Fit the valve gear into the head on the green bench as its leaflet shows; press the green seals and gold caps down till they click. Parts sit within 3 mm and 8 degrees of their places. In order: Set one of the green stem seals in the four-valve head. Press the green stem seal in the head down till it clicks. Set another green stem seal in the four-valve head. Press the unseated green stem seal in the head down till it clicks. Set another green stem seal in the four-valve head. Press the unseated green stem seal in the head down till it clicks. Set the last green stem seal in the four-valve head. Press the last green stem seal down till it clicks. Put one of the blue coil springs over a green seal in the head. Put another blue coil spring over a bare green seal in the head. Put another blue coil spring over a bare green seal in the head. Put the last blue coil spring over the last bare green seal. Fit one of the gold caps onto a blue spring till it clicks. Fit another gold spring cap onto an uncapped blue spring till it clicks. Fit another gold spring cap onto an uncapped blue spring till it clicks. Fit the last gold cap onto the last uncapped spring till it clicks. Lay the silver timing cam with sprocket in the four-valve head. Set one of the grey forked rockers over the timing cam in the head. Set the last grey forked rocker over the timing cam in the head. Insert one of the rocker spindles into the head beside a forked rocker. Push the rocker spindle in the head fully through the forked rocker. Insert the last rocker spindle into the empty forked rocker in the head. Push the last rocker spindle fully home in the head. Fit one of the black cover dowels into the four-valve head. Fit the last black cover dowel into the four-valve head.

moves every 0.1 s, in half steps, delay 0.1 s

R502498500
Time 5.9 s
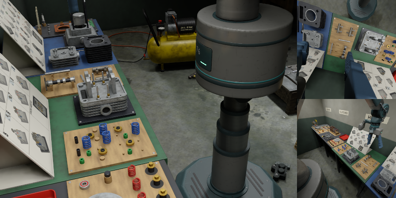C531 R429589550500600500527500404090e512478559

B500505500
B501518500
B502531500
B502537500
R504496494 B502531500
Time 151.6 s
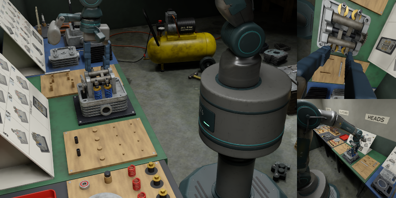C531 R442633522488599496405487472044e533525542

hold
R502498500500500500510
R502498500500500500505
hold
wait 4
R502494500504500502500
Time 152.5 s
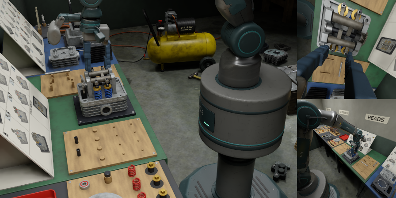C531 R441633522488599496405487472049e533525542

R500486500506500502500
R500468500
R496456506502496500466
R474472531500480502500
R451502559498460504500
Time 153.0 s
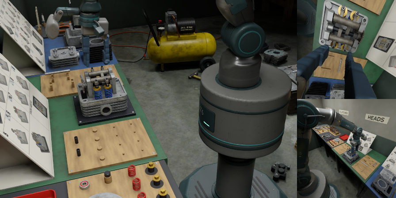C531 R440627523487599498406487469049e535524542

R438530575498442502500
R438538575498430504500
R444540569496422504500
R450536567496422504500
R450536563496422504500
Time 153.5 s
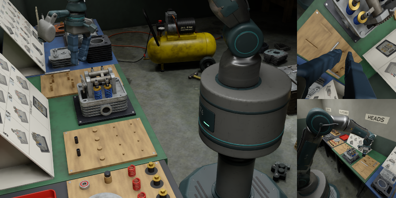C531 R424635542489599488440483422015e521532550

R450536563496422504500
R448538565496420502500
R446538569496422500500
R446540567496432500500
R450540563496444500500
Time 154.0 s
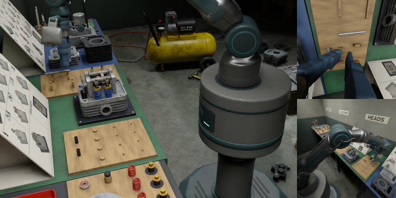C531 R410646560501598479505479402015e501550560

R465534546498464502500
R480526527500484502500
R493510510
hold
R502498498502500500500
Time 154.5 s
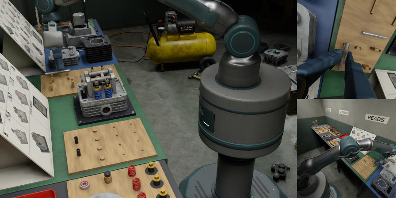C531 R402653569505597478527478406015e490566567

hold
hold
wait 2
R504496498
hold
hold
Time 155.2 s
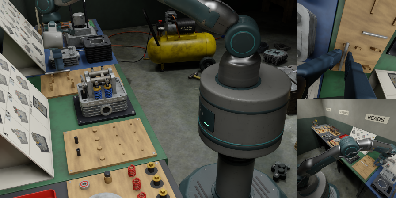C531 R402653568506598479527478406015e490567567

R502496498
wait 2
R502508496
R502518494
R502524492
R500522492
R500516496
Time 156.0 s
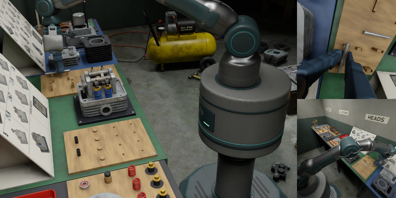C531 R402657567506598479527478406015e490568566

R502508498
R502502500
hold
hold
R504496498500500500485
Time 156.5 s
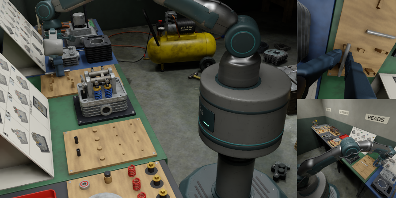C531 R402660567506598479527478406015e489569566

hold
hold
hold
hold
hold
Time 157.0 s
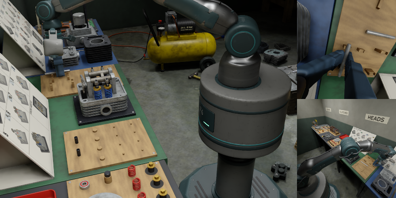C531 R402660567506598479527478406008e489569566

R504474498
R506450496
R519426487
R535418474
R556428459
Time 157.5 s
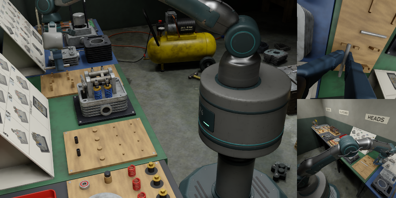C531 R404651566506598479527478406008e492564565

R573446448
R583462441
R586468439
R586470439
R584470439
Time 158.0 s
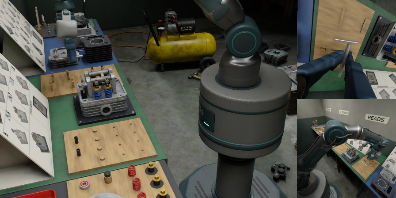C531 R422638553505598479527479406008e508542558

R586470439
R586472439
R586472439
R586472439
R584470439
